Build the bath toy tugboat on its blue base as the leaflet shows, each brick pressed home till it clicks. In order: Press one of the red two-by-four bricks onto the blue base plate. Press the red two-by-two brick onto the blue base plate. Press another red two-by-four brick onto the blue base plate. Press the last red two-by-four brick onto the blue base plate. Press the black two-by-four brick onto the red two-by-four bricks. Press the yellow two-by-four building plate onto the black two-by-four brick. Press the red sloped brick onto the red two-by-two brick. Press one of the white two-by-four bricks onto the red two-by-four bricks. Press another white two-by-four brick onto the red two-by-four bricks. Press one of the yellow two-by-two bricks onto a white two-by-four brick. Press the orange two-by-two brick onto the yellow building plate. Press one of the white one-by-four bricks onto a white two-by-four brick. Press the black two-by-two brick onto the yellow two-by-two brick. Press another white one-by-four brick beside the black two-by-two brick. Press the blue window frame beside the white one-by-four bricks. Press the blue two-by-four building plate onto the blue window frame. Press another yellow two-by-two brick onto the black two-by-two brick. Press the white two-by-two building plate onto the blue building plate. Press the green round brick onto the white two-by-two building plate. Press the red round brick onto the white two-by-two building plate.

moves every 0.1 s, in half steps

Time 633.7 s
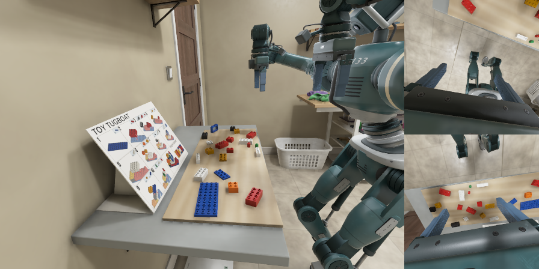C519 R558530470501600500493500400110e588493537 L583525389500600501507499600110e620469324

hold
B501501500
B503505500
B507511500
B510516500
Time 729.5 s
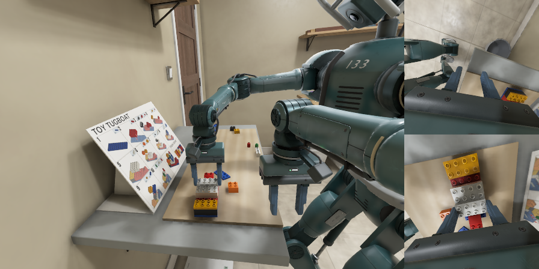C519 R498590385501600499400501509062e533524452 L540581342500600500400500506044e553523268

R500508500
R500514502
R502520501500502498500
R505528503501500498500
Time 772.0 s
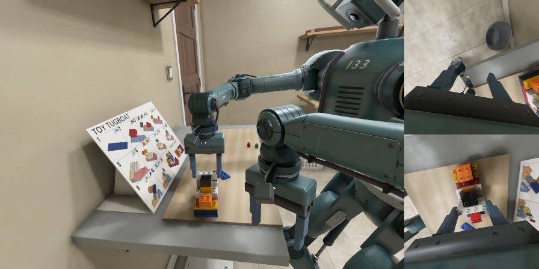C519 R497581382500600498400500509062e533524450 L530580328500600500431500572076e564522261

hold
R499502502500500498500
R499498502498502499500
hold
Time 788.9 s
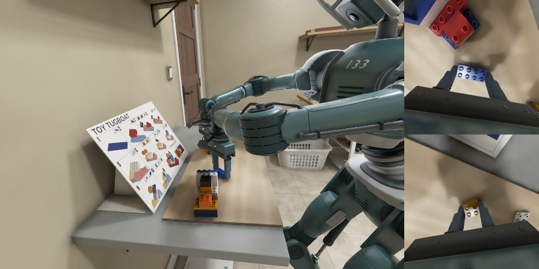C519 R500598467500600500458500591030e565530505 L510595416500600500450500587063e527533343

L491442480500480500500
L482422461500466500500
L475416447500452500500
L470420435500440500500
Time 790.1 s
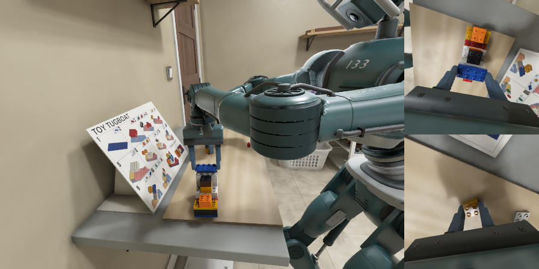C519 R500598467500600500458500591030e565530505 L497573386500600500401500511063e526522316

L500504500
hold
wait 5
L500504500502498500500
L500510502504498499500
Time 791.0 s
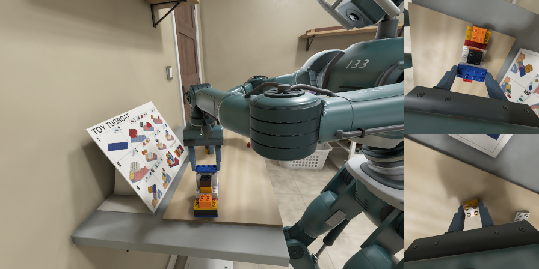C519 R500598467500600500458500591030e565530505 L497574386500600500401500510063e526522316

L500510502
L500510500
L501514498
L503520497
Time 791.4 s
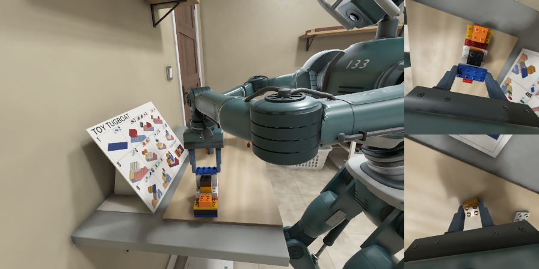C519 R500598467500600500458500591030e565530505 L497576386500600501400500510063e526523316

L503528497498500499500
L505534497
L505534497
L505526497
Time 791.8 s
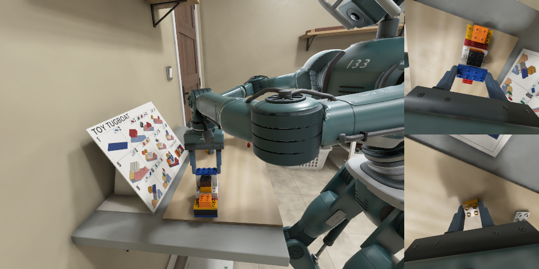C519 R501598467500600500458500591030e564530505 L497577386499600501400499510063e526524316

L501514498
L500500500500500498500
L500498500
L500496500
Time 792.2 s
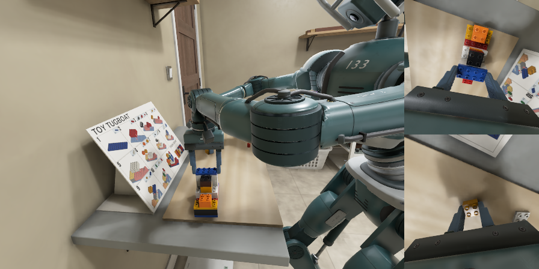C519 R500598467500600500458500591030e565530505 L497577386500600501400500510063e526524316

hold
hold
hold
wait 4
L500498500500500500510
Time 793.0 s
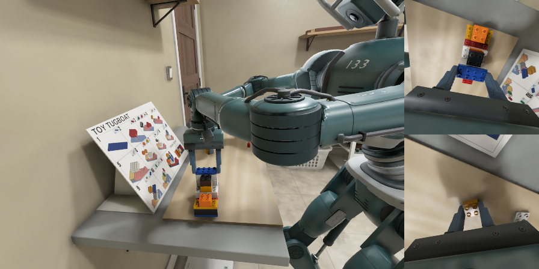C519 R500598467500600500458500591030e565530505 L497576386500600501400500510063e526524316

L500498500500500500509
hold
hold
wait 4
L502502500
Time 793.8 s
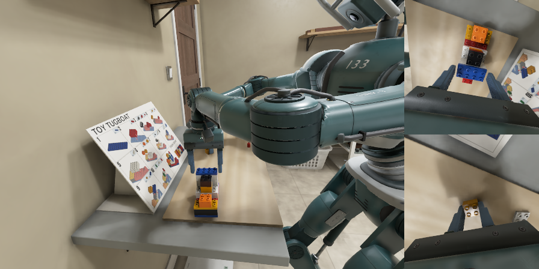C519 R500598467500600500458500591030e565530505 L497576386500600501400500510072e526523316

hold
L500502500
hold
hold
R500488490500496500500 L500488500
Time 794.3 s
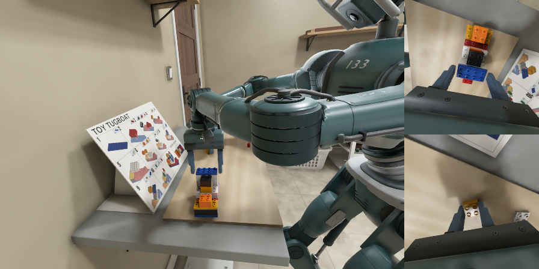C519 R500598467500600500457500590030e565530505 L498576386500600501400500510072e526524316

R500472473500490500500 L502476500
R499450447500482500500e478478487 L512464489
R497434422500476500500 L524462473
R495424394500466498500 L546470452
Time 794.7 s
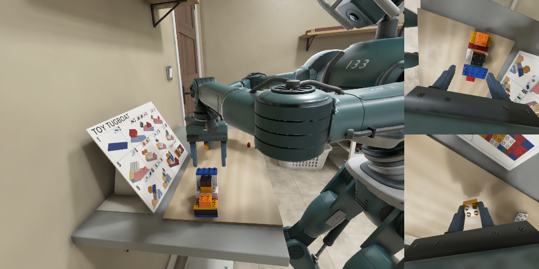C519 R500586454500600500444500583030e560526502 L501569382500600501400500510072e526520312

R494420374500458498500 L568482432
R495422363500456500500 L584492415
R495430361500454500500 L593498407
R495450361500454500500 L596504404
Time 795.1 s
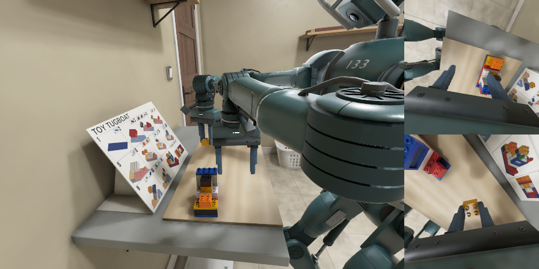C519 R499570424500600500419500559030e546521487 L520567364499600501401499510072e534520292

R494472359500454500500 L594506405
R494490359500454500500 L589506410
R493498362500454500500 L579506421498500499500e568496426
R493508370500458502500 L560506442e556494443
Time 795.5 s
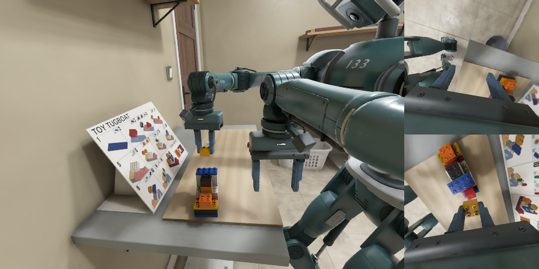C519 R498568394501600501404501529030e535519462 L537569346499600500400499510072e548520273

R495518386499462502500 L537506464
R495524413498470500500 L517504484
R495526437498480500500
R498522466498488500500
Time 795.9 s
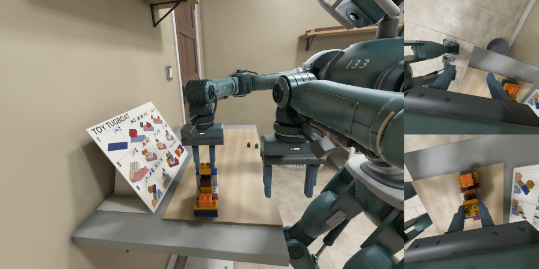C519 R497573376500600500400500509030e532520444 L541570342500600500400500510072e553520268

R501516485
R499508496
hold
hold
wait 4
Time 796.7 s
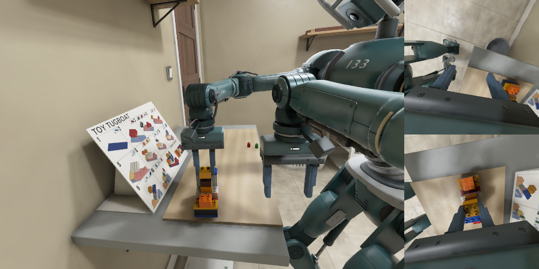C519 R497574376500600500400500508030e532521442 L541570342500600500400500510072e553520268

R501504504
R501508506
R501508506
R499504504
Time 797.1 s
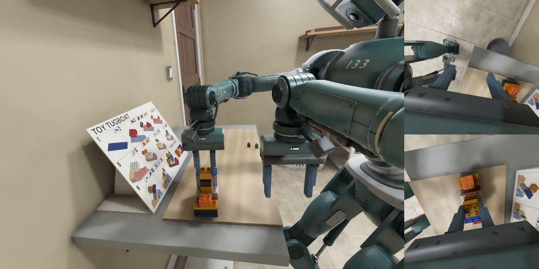C519 R497576377500600500400500508030e532522443 L541570342500600500400500510072e553520268

R499504502500502500500
R500506500
R500510500
R502514500
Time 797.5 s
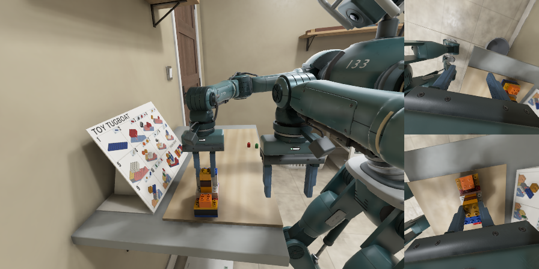C519 R497577377500600499400500509030e532522443 L541569342500600500400500510072e553520268

R502518501501500498500
R502522501
R502520501
R502516501
R502508501
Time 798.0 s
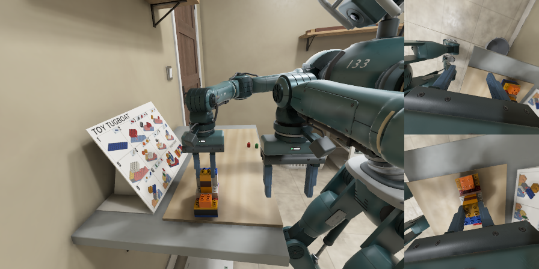C519 R497577377500600500400500509030e532523443 L541570342500600500400500510072e553520268

R500500500500500500500
hold
R500498500
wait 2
R500498500500498500510
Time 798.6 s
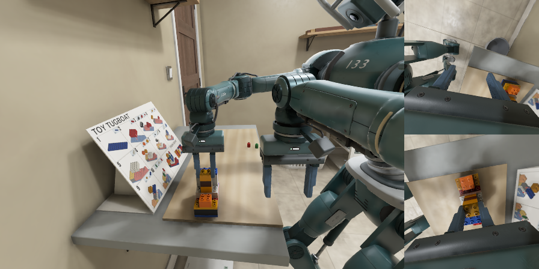C519 R497577377500600500400500509030e532523443 L541570342500600500400500510072e553520268

R500498500500498500509
hold
hold
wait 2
R500486502500502500500
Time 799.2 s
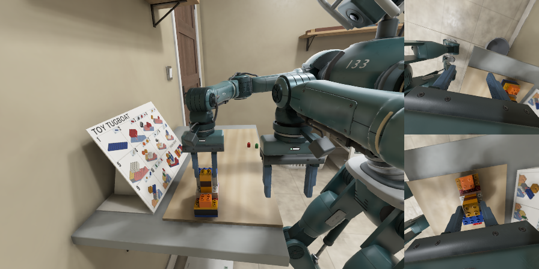C519 R497577377500600500400500508039e532523443 L541570342500600500400500510072e553520268

R500470508500504500500
R501452529500508500500
R502440551500516500504
R503438580500526500500
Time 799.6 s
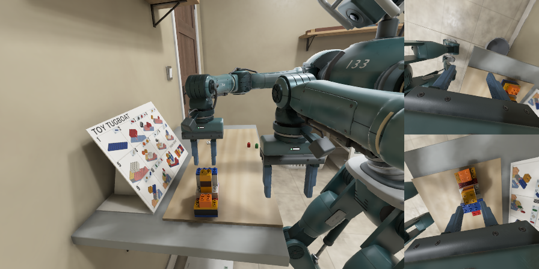C519 R497568383500600500401500515041e533518449 L541570342500600500400500510072e553520268

R505446604500532498500
R506468624500538498500
R507486636500542500500
R506498641502544500500
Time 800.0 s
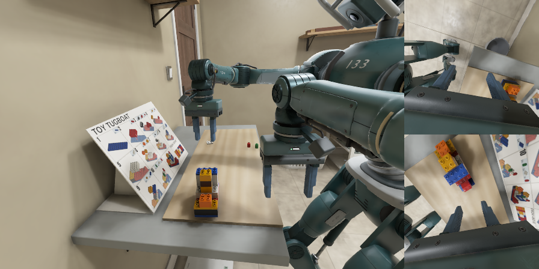C519 R498560408500600499409500542043e538515472 L541570342500600500400500510072e553520268

R505504639501544498500
R505514639500544498500
R506526641500544500500e565510589
R505544639500542500500e567514578
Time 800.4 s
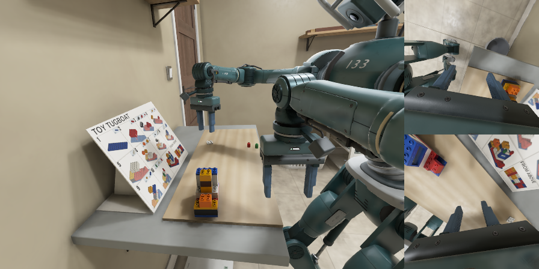C519 R499563439500600499428501569043e551517493 L541570343500600500400500510072e553520268

R506560641502542500500
R504572641502544500500
R504574641500544500500
R505574637500542500500
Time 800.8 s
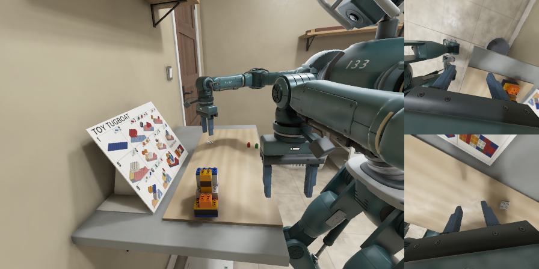C519 R500577469500600499454501589043e566522506 L541570342500600500400500510072e553520268

R506572632502542500500
R505568612502536500500
R503558588500528502500
R501542562500518502500
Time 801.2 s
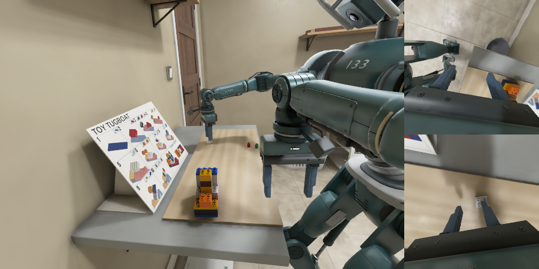C519 R501592494500600500479500598043e574527511 L541570342500600500400500510072e553520268

R498524535500510502500
R500510516
R501504504502502500500
R500500500
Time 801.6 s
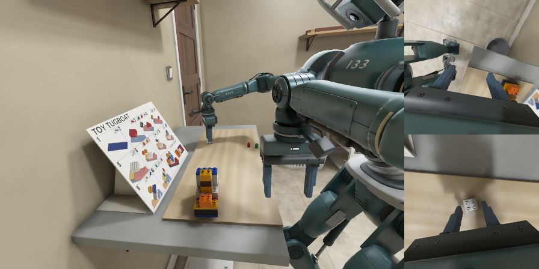C519 R501595499500600500484500599043e575528511 L541570342500600500400500510072e553520268

R500500498500500500500
hold
hold
hold
R500504500
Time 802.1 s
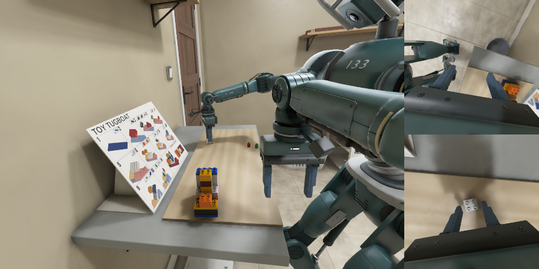C519 R501595499500600500484500599043e575528511 L541570342500600500400500510072e553520268

R500510500
R500516500
R500516500
R500512500
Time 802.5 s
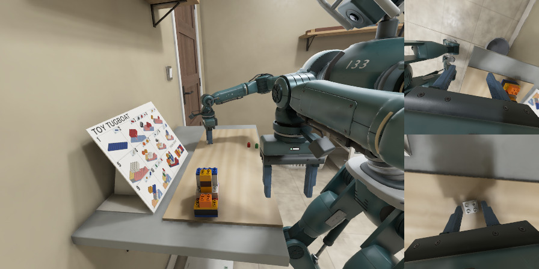C519 R501598499500600500484500599043e574529511 L541570342500600500400500510072e553520268

R500506500500500500476
hold
R500502500
hold
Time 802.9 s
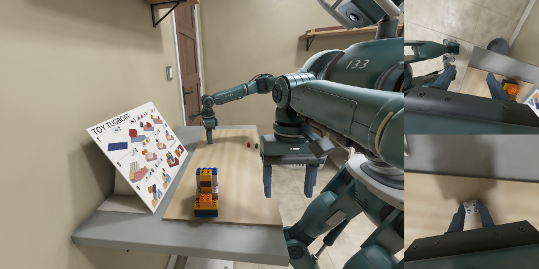C519 R501599499500600500484500599031e574529511 L541570342500600500400500510072e553520268

hold
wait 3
R499490488500496500500
R499476471500490500500
R497454447500482500500e491478498
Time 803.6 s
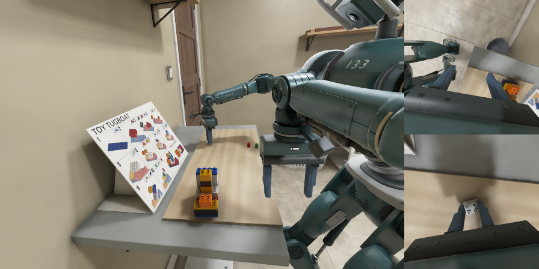C519 R501596496500600500481500598031e574528511 L541570343500600500400500510072e553520268

R496438425500474500500
R496426398500466500500
R497424377500460498500
R496422365500454498500
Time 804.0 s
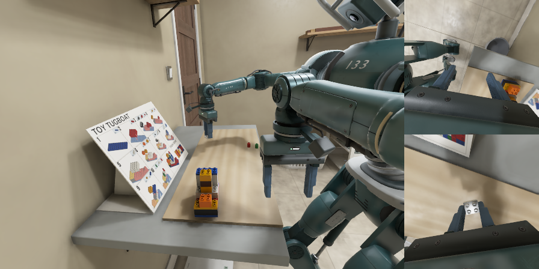C519 R500581475500600500458500591031e568523508 L541570343500600500400500510072e553520268

R495426361500452500500 L500500500
R495440361500454500500
R497458361500454500500
R495478361500454500500
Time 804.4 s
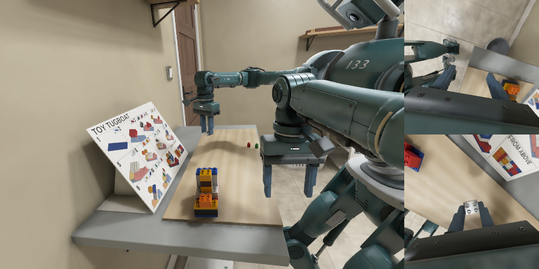C519 R499568445500600500429499570031e554520496 L541570343500600500400500510072e553520268

R495492363500454500500e433492420
R495500363498454500500e437494412
R495504361498454500500e446494404
R495512363500454500500
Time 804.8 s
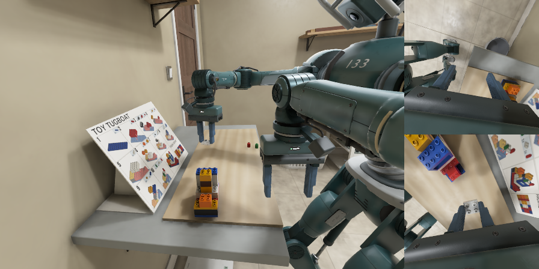C519 R499567415500600500409500541031e540518477 L541570343500600500400500510072e553520268

R495518371500456500500
R496524390498462500500
R497524410498470500500
R498518441500480500500
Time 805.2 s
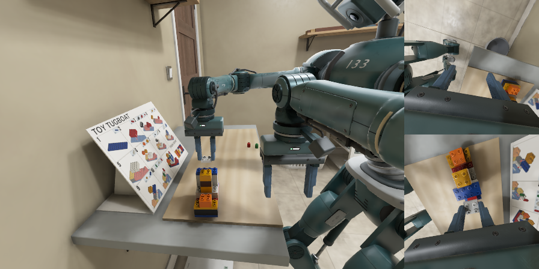C519 R498572390500600500401500514031e534520457 L541570342500600500400500510072e553520268

R498512466500488502500
R498508484
hold
hold
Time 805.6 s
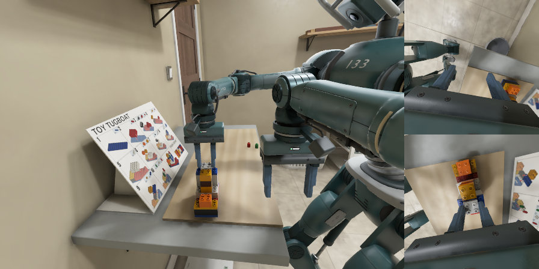C519 R498574386500600500400500508031e533521452 L541570343500600500400500510072e553520268

hold
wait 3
R499502496500500498500
R500506492498500499500
R501508494498500499500
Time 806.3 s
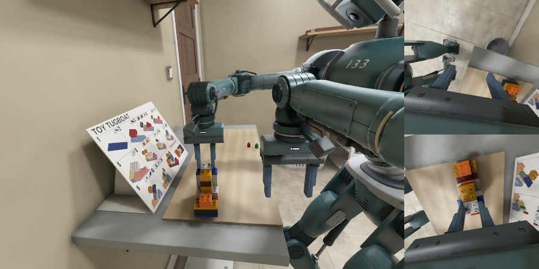C519 R497574385500600499400500509031e533521452 L541570342500600500400500510072e553520268

R500508500
R500510502
R500512502
R500512502
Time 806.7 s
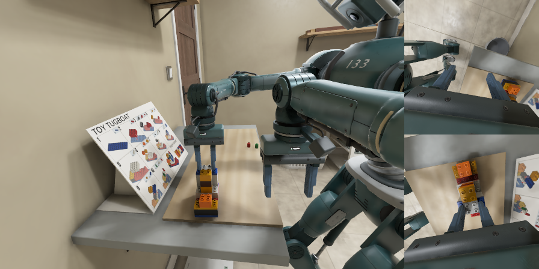C519 R498575385500600499400500509031e533522452 L541569342500600500400500510072e553520268

hold
R500506500
R500502500
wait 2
R500502500500500500510
R500502500500500500509
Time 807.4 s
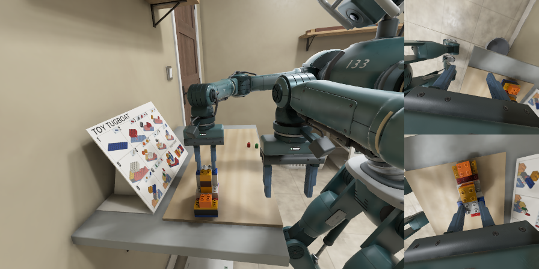C519 R498576385501600499400501509037e533522452 L541570343500600500400500510072e553520268

hold
hold
R500492500
R500480500502500501500
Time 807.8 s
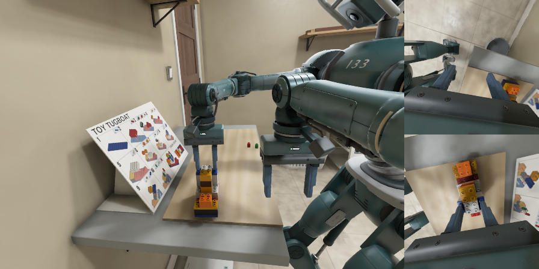C519 R497575385500600499400501509040e533522452 L541570343500600500400500510072e553520268

R500478500
R500488500
R500498500500500500472
hold
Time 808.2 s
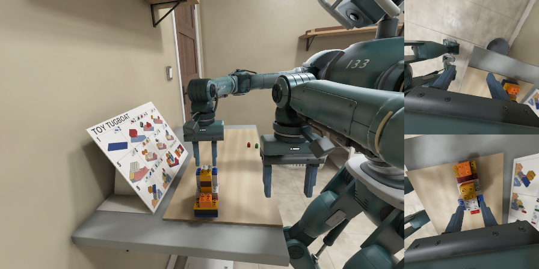C519 R497572385500600500400500509034e533520451 L541570343500600500400500510072e553520268

R500500500
hold
hold
hold
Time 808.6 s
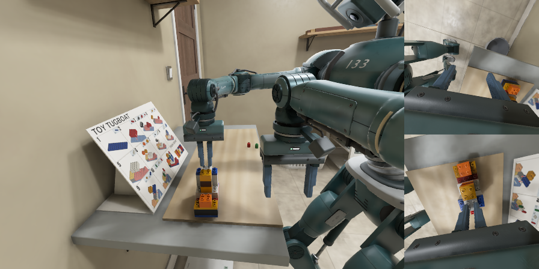C519 R497572385500600500400500509012e533520451 L541570343500600500400500510072e553520268

R500504500
R500510500
R500514502
R500516502
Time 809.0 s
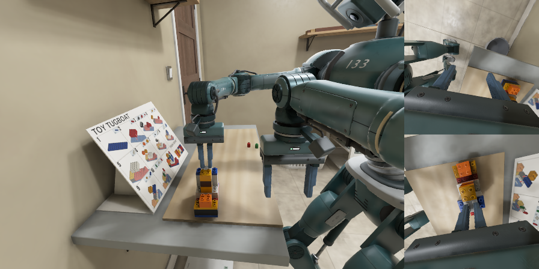C519 R497574385500600500400500509012e533521451 L541569343500600500400500510072e553520268

R502518501
R503526503501500498500
R503524503
R503524503
R500516502
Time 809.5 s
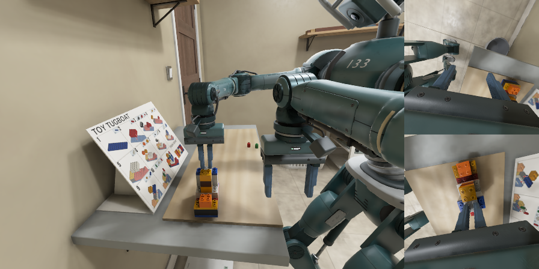C519 R498574385500600500400500509011e533521452 L541569342500600500400500510072e553520268

R500502500
R500494500500500500500
hold
R500494500
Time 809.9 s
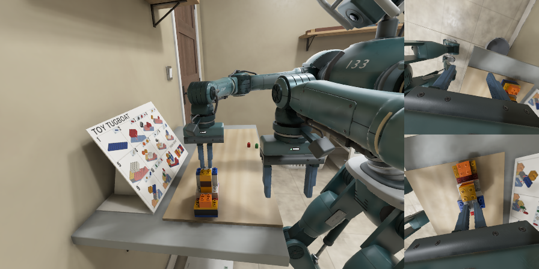C519 R498574385500600500400500509012e533521452 L541570343500600500400500510072e553520268

hold
hold
R500494502
R504488509
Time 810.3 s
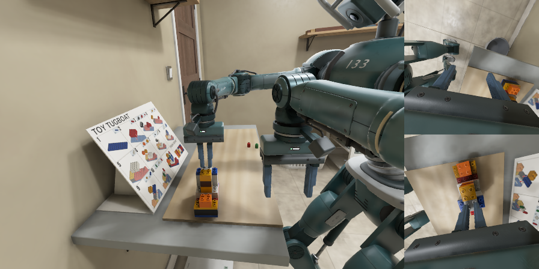C519 R498573385500600500400500509012e533520452 L541569343500600500400500510072e553520268

R516480523
R528476540
R545476565
R558482587500500500516
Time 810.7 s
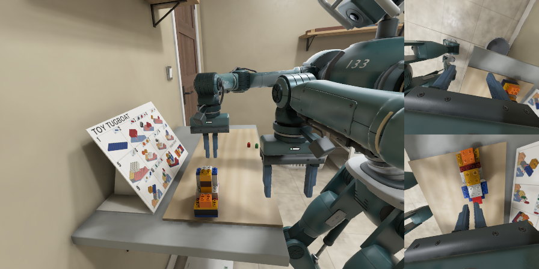C519 R503568394500600500400500509012e535518462 L541570342500600500400500510072e553520268

R568490603
R575498613
R578502615
R580504616
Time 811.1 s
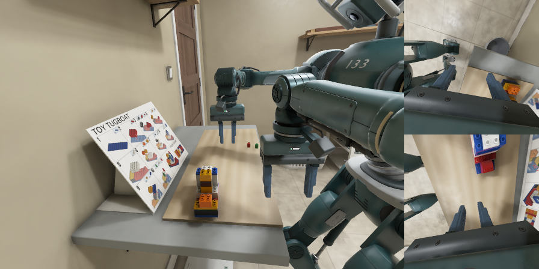C519 R519567417499600499400499509028e546519487 L541570343500600500400500510072e553520268

R580510618
R580522616
R580540616
R578556617
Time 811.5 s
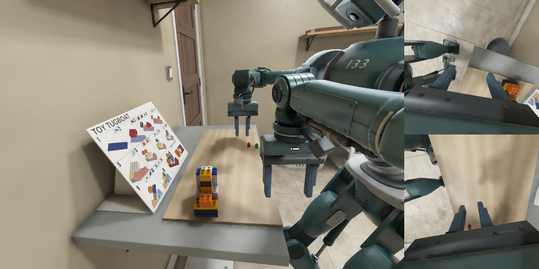C519 R536572442499600499400499509028e570521510 L541570343500600500400500510072e553520268

R578562615
R572562608
R562560592
R551556574
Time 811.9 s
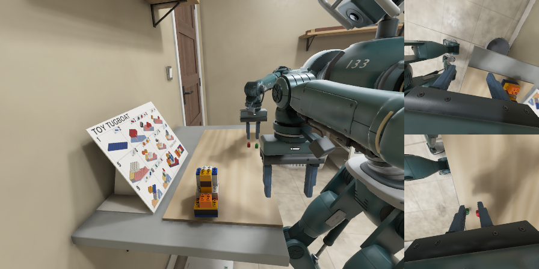C519 R551585465500600499400500509028e603521520 L541569343500600500400500510072e553520268

R536542553
R520526532
R508514515
R501504504
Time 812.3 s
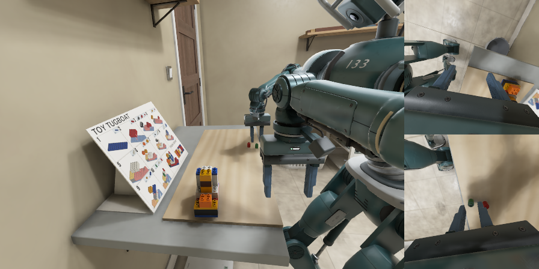C519 R557592473500600499400500509028e613519520 L541570343500600500400500510072e553520268

hold
hold
hold
R500508500
R500514500
